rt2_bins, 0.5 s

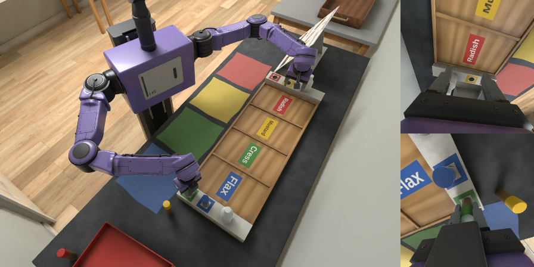R 537 -143 888, 0 -1 -100, 9 -100 1, 27. L 425 530 982, -11 23 -97, -90 -43 0, 68. Base. Camera 864 -283 1800, -47 30 -83, 56 83 -3

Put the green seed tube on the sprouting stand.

0 128 127 127 128 128 128 120 128 128 128 128 128 128 72 128 128 128
